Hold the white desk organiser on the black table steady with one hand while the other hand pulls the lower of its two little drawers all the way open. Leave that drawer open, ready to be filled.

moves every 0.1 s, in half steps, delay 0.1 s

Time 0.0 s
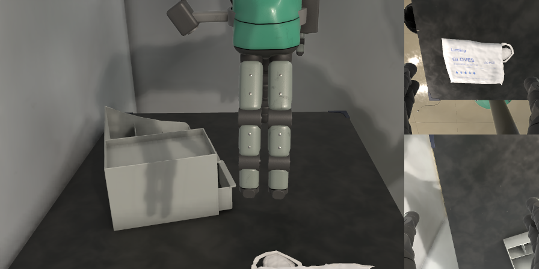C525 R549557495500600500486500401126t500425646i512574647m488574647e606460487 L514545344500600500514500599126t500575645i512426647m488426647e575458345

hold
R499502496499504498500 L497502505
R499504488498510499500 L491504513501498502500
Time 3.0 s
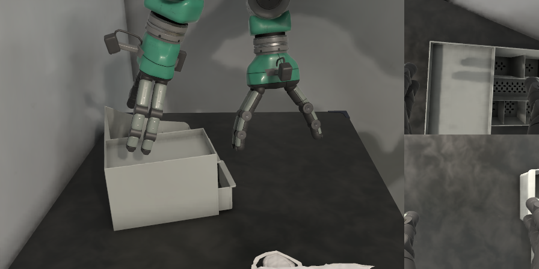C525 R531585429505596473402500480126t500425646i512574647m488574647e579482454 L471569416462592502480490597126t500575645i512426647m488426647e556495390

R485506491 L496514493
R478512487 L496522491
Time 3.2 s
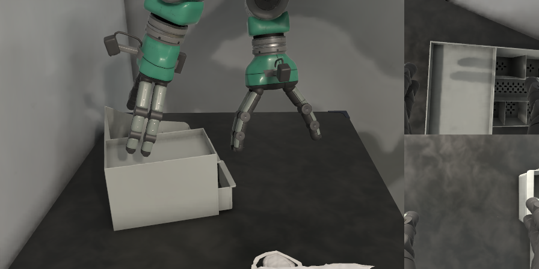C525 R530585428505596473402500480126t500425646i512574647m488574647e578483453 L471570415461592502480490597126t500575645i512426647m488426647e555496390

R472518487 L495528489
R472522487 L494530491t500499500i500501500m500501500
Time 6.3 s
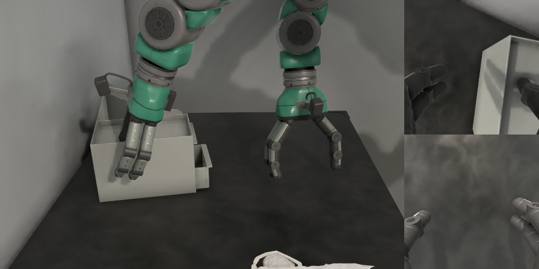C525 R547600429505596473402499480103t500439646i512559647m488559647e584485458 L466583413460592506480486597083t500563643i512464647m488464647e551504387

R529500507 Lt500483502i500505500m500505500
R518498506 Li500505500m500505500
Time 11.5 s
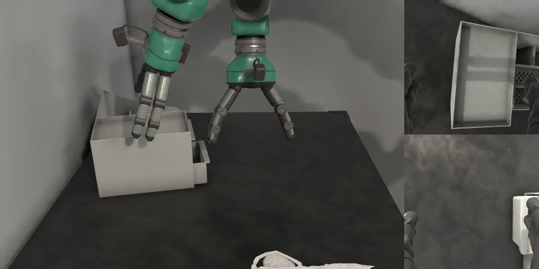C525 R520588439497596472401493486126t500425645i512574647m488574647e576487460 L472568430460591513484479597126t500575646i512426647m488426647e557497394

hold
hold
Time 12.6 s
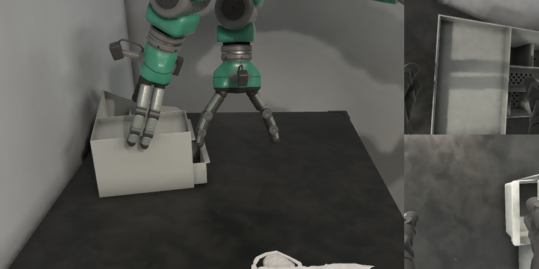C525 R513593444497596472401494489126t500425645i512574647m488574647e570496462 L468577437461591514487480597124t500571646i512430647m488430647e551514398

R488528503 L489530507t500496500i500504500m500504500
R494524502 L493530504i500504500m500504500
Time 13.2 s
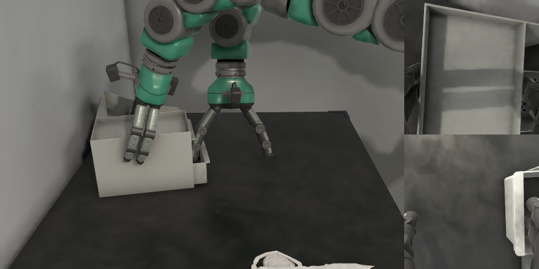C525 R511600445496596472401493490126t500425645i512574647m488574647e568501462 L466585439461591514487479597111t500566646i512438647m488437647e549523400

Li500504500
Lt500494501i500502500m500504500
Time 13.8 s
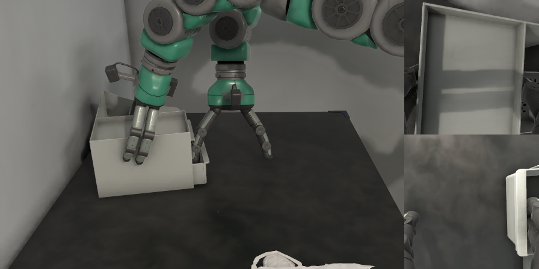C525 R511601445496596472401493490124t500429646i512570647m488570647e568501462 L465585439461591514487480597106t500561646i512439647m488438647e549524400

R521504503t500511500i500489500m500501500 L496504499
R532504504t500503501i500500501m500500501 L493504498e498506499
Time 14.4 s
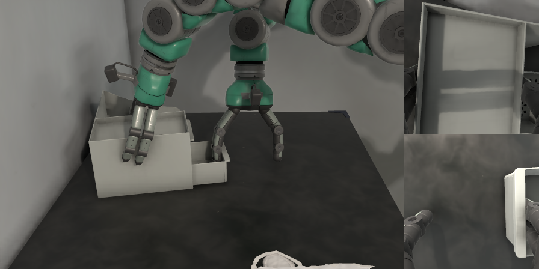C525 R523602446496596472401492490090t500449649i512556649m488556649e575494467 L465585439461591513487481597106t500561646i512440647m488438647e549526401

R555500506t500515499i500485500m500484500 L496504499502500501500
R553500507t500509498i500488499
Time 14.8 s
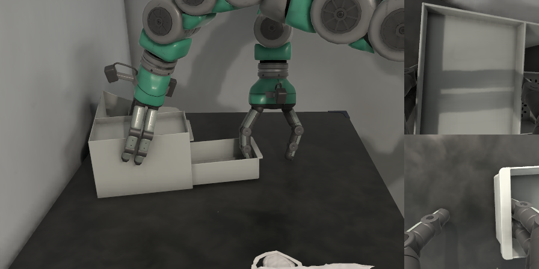C525 R534602448496596472401493490061t500465648i512543649m488543649e581490471 L465585438461591513487481597106t500561646i512440647m488438647e549525401

R541498506i500519496m500519496
R538500504i500515496m500515496
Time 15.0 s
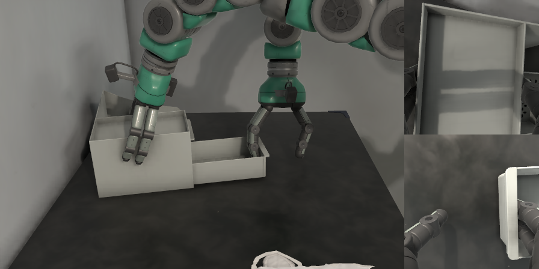C525 R538602448496596472401492490094t500448647i512559647m488559647e584488472 L465585439461591513487480597106t500561646i512440647m488438647e549525401

R528500505i500506497
R519502503i500499499m500499500
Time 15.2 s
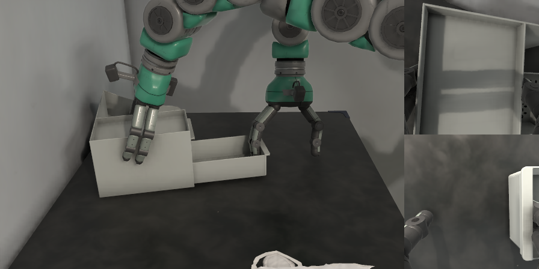C525 R541601449496596472401493489111t500441646i512569644m488570643e585487473 L465585439461591513487480597106t500561646i512440647m488438647e549524401

Ri500494501m500492502
Ri500490503m500488504
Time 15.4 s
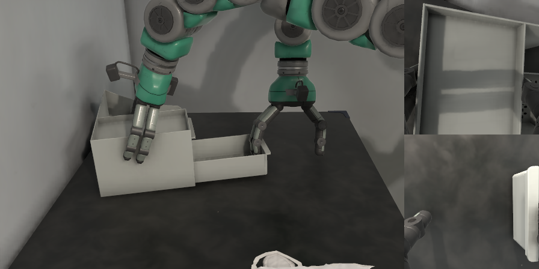C525 R542602449496596472401493489114t500441646i512571643m488572642e585487473 L466585439461591513487480597106t500561646i512440647m488438647e549524401

R506500500i500487504m500485505
Ri500485504m500483505
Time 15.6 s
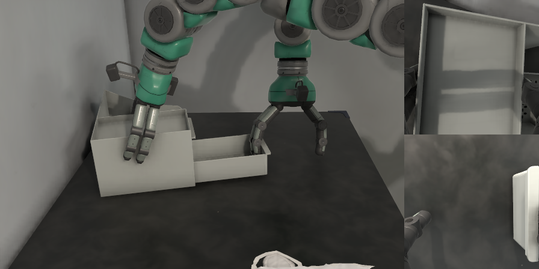C525 R542601449497596472401493489113t500440646i512569643m488571643e585487473 L466585439461591513487480597106t500561646i512440647m488438647e549524401

Ri500484504m500481505 Li500522502m500523502
Ri500483504m500480505
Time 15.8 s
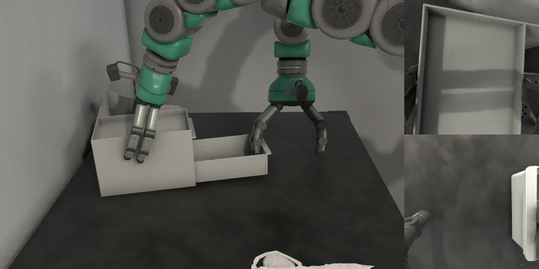C525 R541601449497596472401493489111t500440646i512567644m488568644e585487473 L466585439461591513488480597106t500561646i512440647m488438647e549524401

Ri500482503m500479504
Ri500481503m500478504
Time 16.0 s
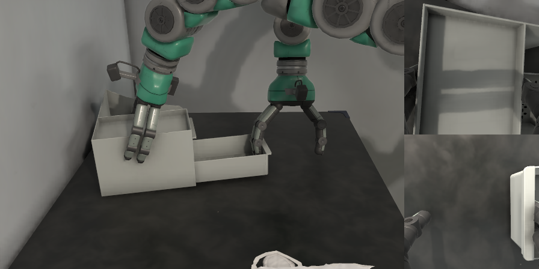C525 R541601449496596472401493489108t500440646i512566645m488566645e585487473 L466585440461591513488481597106t500561646i512440647m488438647e550523401

Ri500480503m500478504
Ri500480503m500478504
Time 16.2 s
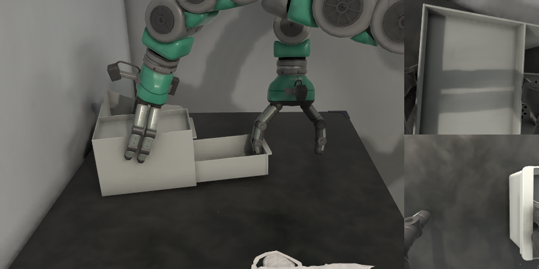C525 R541601449496596472401493489107t500440646i512564645m488564645e585487473 L466585440461591513488481597106t500561646i512440647m488438647e550523401

Ri500479503m500477503
Rt500499500i500482503m500480504
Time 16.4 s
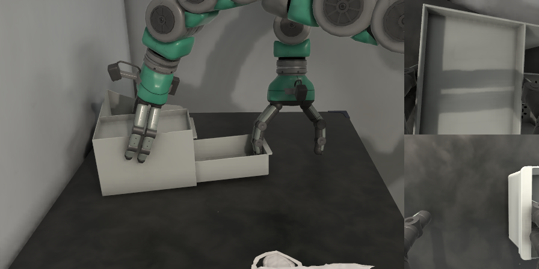C525 R541601449496596472401493489105t500440646i512563646m488563646e585487473 L466585440461591513488481597106t500561646i512440647m488438647e550523401

R508504500t500491500i500489505m500487505
R499502498t500487500i500496506m500494507 L489506490
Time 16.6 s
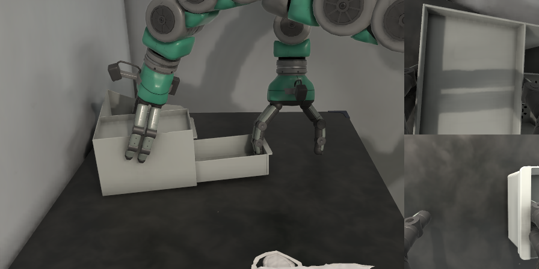C525 R541601449496596472401493489109t500437646i512563646m488563646e585487473 L466585440461591513488481597106t500561646i512440647m488438647e550523401

R491494496t500491501i500494506m500492507
R482486496t500495501i500498504m500495505 L494504493
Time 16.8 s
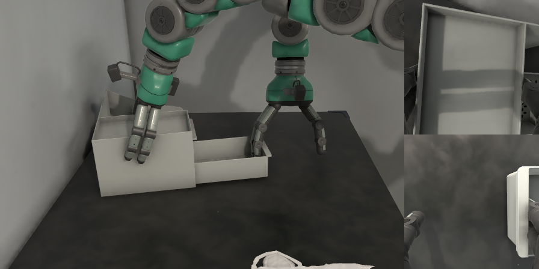C525 R540601448497596472401494489119t500428646i512564650m488566649e584487473 L466585439461591513488481597106t500561646i512440647m488438647e550522401

R481476499t500496500i500501502m500496503
R484464500t500497499i500505499m500500501 L495502497t500475502i500521502m500522502
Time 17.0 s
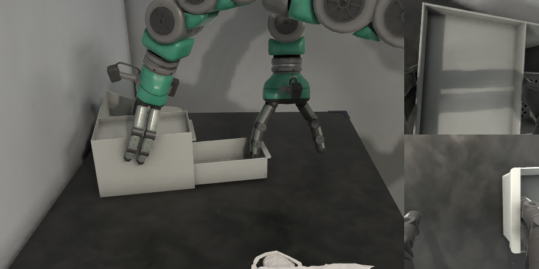C525 R538598448497596472401494489119t500426646i512564652m488562652e584486472 L466585438461591513488481597106t500561646i512440647m488438647e550522400

R491456498i500509496m500507497 L498498501t500488502i500510502m500511502
R499450498i500508495m500510495 L501492502t500501500i500500501m500500501
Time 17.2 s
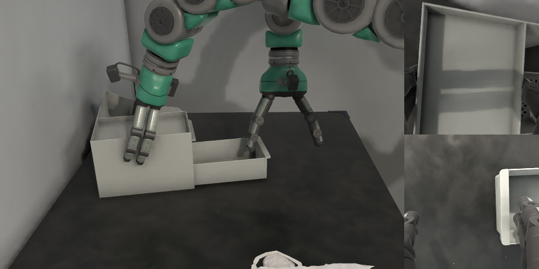C525 R537594448496596472401493490123t500425646i512567650m488564651e585483472 L466585438461591513488481597106t500561646i512439647m488437647e550522400

R506446500i500507496m500509495 L505474503i500499500m500499500
R509444502m500507497 L511450503t500502500i500499500m500499500
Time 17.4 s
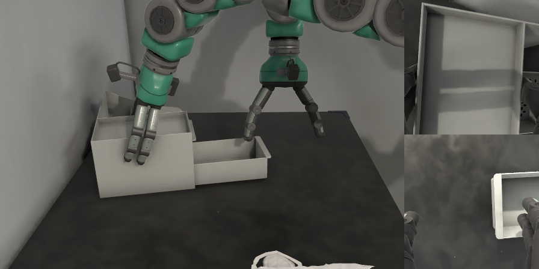C525 R537588448496596472401493490126t500425645i512572647m488570648e587479472 L466583439461591514488480597110t500563646i512437647m488435647e550519400

R509446502 L519428501t500502500i500499500m500499500
R511450501 L525420502t500503500i500497500m500497500
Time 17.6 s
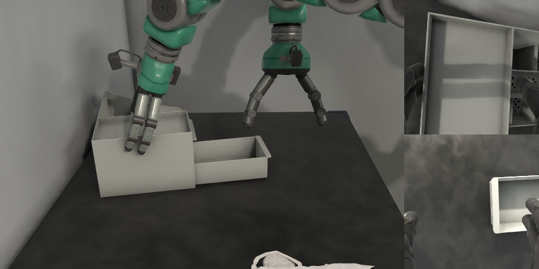C525 R538582448496596472401493490126t500425645i512574647m488574647e590475472 L468576439460591514488480597111t500564646i512437647m488435647e552512400

R511456501 L526408504t500506501i500491500m500492500
R508460500e518478506 L526410504t500508501i500491500m500492500
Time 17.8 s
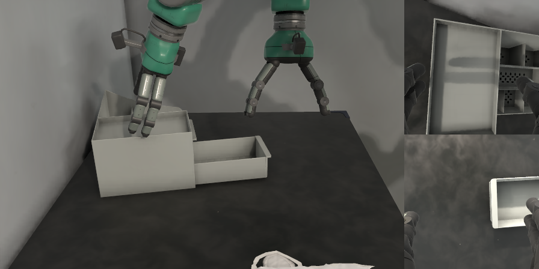C525 R540577449496596472401493490126t500425645i512574646m488574647e592471472 L471567439460591514488479597118t500567646i512433647m488431647e555504400

R506468500 L521416503i500493500
R504480501 L518436504t500505499
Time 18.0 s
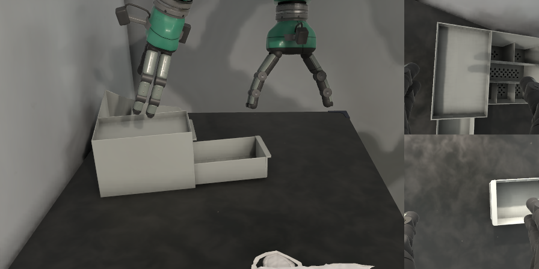C525 R540573449496596472401493490126t500425645i512574646m488574647e594469473 L473557440460590514488479597126t500572646i512427647m488426646e557497400

R502490499 L513464501
L504484499
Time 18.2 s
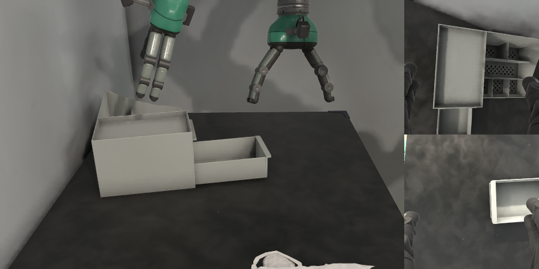C525 R541572449496596472401493490126t500425645i512574646m488574647e595469473 L475553440460591514488479597126t500574646i512426647m488426647e558495400

R500500500 L498496501
hold
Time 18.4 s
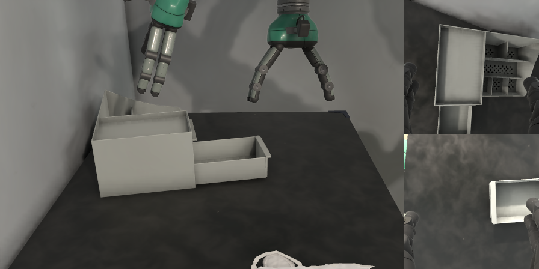C525 R541572449496596472401493490126t500425645i512574646m488574647e595469472 L475552440460591514488479597126t500575645i512426647m488426647e558495400

L500500500
hold
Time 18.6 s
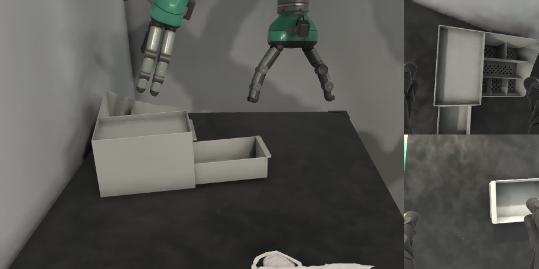C525 R541572449496596472401493490126t500425645i512574646m488574647e595469473 L475552440460591514488479597126t500575645i512426647m488426647e558495400

hold
hold
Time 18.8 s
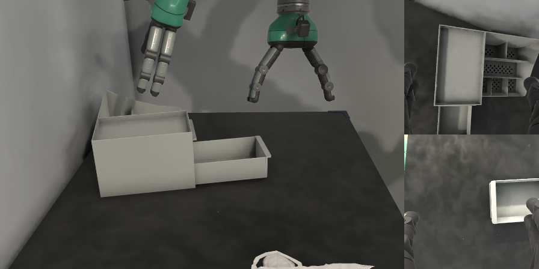C525 R541572449496596472401493490126t500425645i512574646m488574647e595469473 L475552440460591514488479597126t500575645i512426647m488426647e558495400

hold
hold
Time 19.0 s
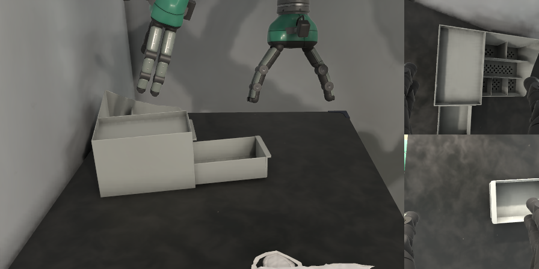C525 R541572449496596472401493490126t500425645i512574646m488574647e595469473 L475552440460591514488479597126t500575645i512426647m488426647e558495400

hold
hold
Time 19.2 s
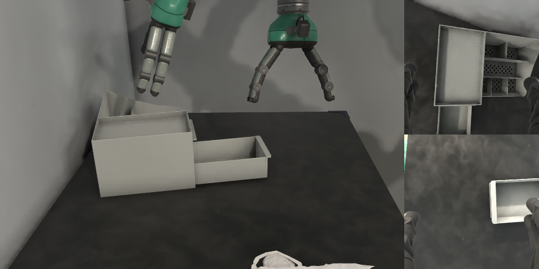C525 R541572449496596472401493490126t500425645i512574646m488574647e595469473 L475552440460591514488479597126t500575645i512426647m488426647e558495400

hold
hold
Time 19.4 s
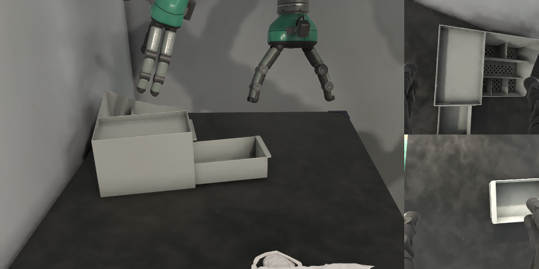C525 R541572449496596472401493490126t500425645i512574646m488574647e595469473 L475552440460591514488479597126t500575645i512426647m488426647e558495400

done
